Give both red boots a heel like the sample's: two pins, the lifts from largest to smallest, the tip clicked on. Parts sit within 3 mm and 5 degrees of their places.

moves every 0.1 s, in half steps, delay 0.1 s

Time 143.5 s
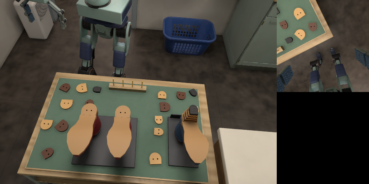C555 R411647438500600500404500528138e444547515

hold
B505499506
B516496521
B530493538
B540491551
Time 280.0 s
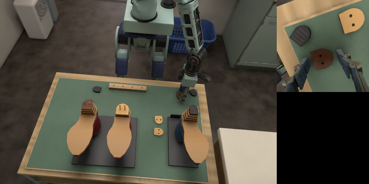C555 R570725406500600500487500401064e537579435

hold
hold
hold
hold
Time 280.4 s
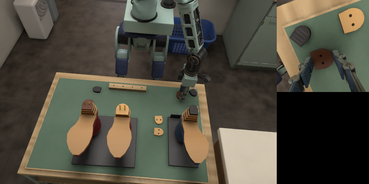C555 R570725406500600500487500401049e537579435

hold
hold
hold
R500494500
R499484498
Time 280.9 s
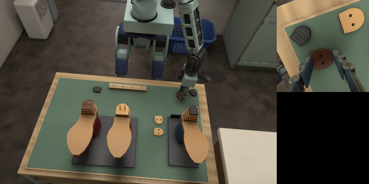C555 R570725406500600500487500401048e537578436

R490464494500510500500
R477444488500524500500
R455430476500546500500
R435422464500566500500
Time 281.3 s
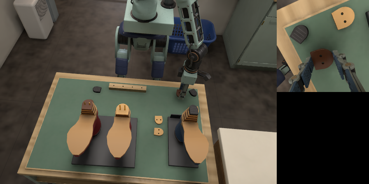C555 R567715404500600500474500403048e531571441

R423420457502578499500
R417422454500584500500
R415424451500588500500
R414428453500590500500
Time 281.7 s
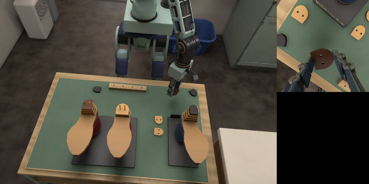C555 R552700396500600500429500430048e524564448

R413432452500590500500
R412434450501590502500
R411436448501592502500
R411438448498592501500
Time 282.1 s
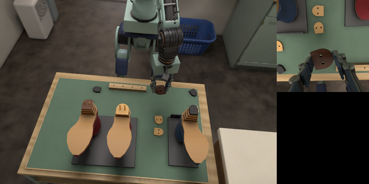C555 R530682384501600500400501501048e519560454

R408440448498594501500
R409444449501592502500
R408448448501594502500
R413458447500590500500
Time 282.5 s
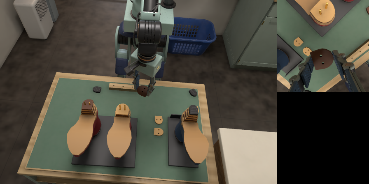C555 R510669373500600500425500566048e516562451

R413468447498588501500e479530464
R418482449498584501500e478534459
R431498458498572501500e483536459
R450510467500554500500e487532466
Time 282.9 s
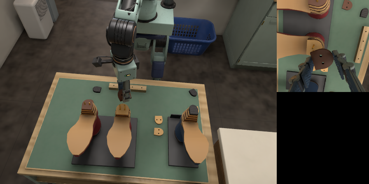C555 R493663363500600500475500597048e513567445

R469514479498534501500
R482512490498518501500
R493508497
hold
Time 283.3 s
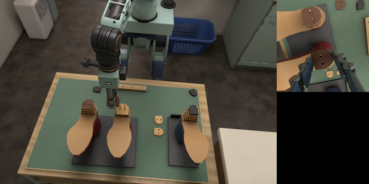C555 R485665358500600500505500600048e510573439

hold
hold
R512500500
R525502499
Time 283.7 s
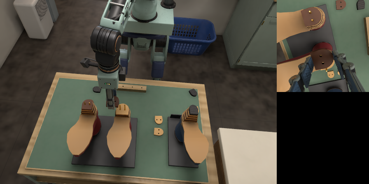C555 R485666358500600500504500600048e510573439

R534506498
R534508498
R528508500500502500500
R519508500
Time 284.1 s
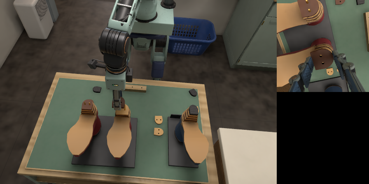C555 R491667357500600500504500600048e513572439

R510508501
R504508500
R502508499
R500510500
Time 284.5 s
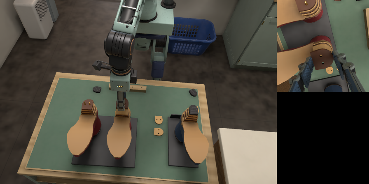C555 R494669357500600500505500600048e514572439

R500512500
R500514500
hold
hold
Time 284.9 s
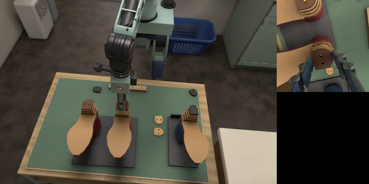C555 R494672357500600500505500600048e514573438

hold
R500512500
R500526500
R500530500
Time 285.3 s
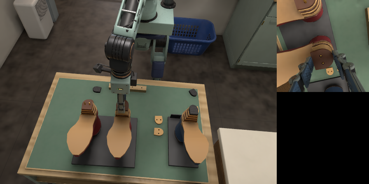C555 R494673357500600500505500600048e514574437

R502526499
R502520499
R501512502500498500511
R501506502
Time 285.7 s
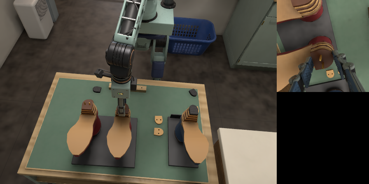C555 R494679357500600500505500600048e514575436

hold
hold
hold
hold
R500494500
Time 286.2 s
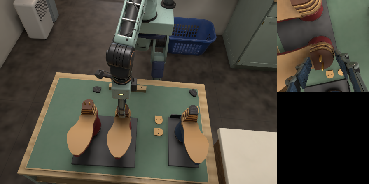C555 R494679357500600500504500600059e514575436

R500488500
R506480499500494500500
R518478499500482500500
R538482501500464500500
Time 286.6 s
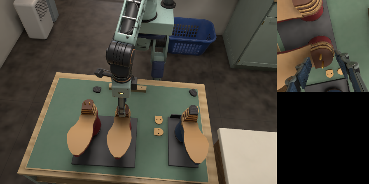C555 R495676357500600500501500600059e515574437

R557490506500444500505
R574502514501428502500
R587510521501416502500
R591516527500412500500
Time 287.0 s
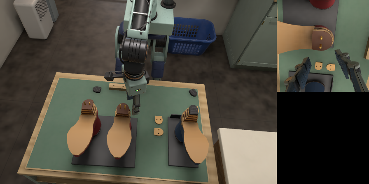C555 R509675359500600500455500590064e518570441

R591522532500412500500
R592526534502410499500
R590530535502410499500
R588532534500412500500
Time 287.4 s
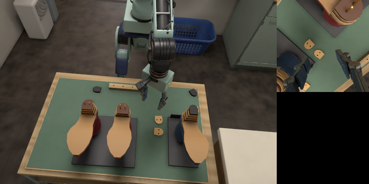C555 R529680366499600500409499540064e522568443

R588534534499412498500
R589536533502412499500
R588540531502410499500
R590542530502410499500
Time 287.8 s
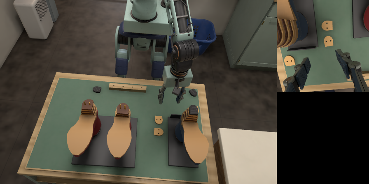C555 R549688373500600500404500474064e526569442

R590544530500410500500
R586546528499412498500
R588552527501410497500
R582556524500414500500
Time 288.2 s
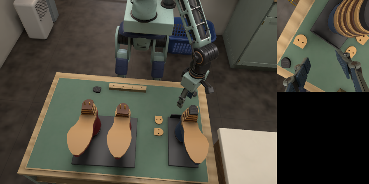C555 R569698380500600500443500418064e531576437

R572558520500424500500e523546468
R556556516500442500500e517544469
R536550509499460498500e515536475
R519536505499478498500
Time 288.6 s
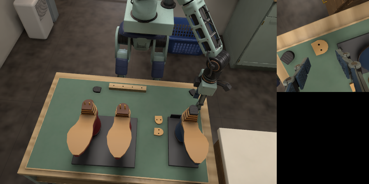C555 R583711384499600500492500400064e536585430

R507524500499492498500
R500510500
R497502499500500500500
hold
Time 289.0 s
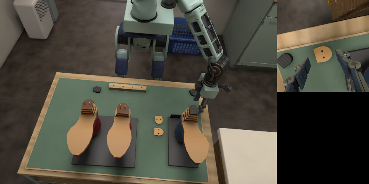C555 R585715384500600500499500400064e537587429

hold
R499512498
R499524498500502500500
R499532498
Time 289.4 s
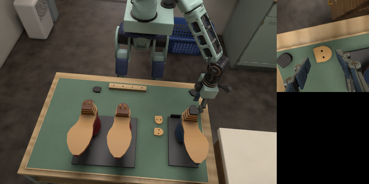C555 R585717384500600500499500400064e537589428

R499532498
R500528500
R500522500
R500512500
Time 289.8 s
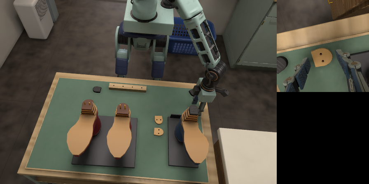C555 R584723384500600500498500400064e538592427

R500506500
hold
hold
R500500500500500500471
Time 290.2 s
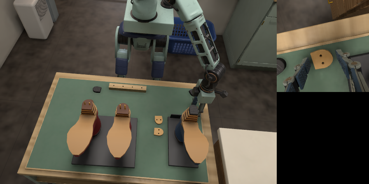C555 R585725384500600500498500400064e539593426

hold
hold
hold
hold
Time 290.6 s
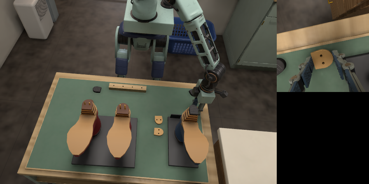C555 R585725384500600500498500400047e539593426

hold
hold
hold
R500494500
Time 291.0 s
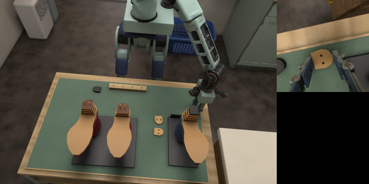C555 R585725384500600500498500400046e539593426

R500482500500502500500
R496460500500506500500
R489438497500510500500
R475416494500526500500
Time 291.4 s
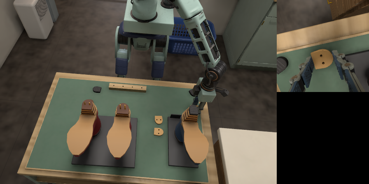C555 R584718384500600500495500400046e537587429

R459404490502544499500
R441400486502560499500
R429406482500570500500
R418414479501576502500
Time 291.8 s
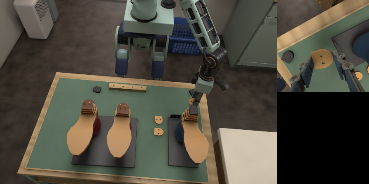C555 R575700381501600500465500406046e531576436

R410420477503582501500
R405430473500584500500
R399438472500588500500
R395444472501590502500
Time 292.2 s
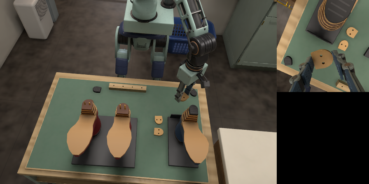C555 R553681376501600499413500451046e523565447

R394450470501590502500
R391456469500592500500
R391464469500590500500
R388468469501592502500
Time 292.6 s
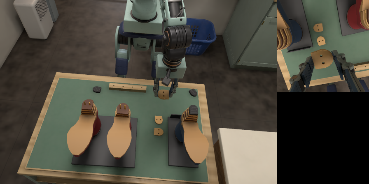C555 R529670369501600500402501519046e518563449

R391472469501594502500
R397478471498592501500
R398482473498592501500
R403490474501590502500
